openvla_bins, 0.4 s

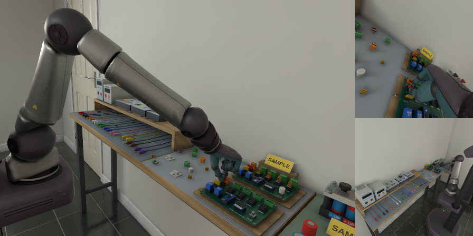R 141 185 666, 6 96 27, 85 -19 48, 0, tips 15 41 123, 17 52 126, 6 45 62, -10 43 56, -22 42 50. Base. Camera 375, 6 -97 -24

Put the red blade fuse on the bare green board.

127 130 129 128 128 128 0 128 127 129 128 128 128 128 128 128 128 128 128 128 128 128 128 128 128
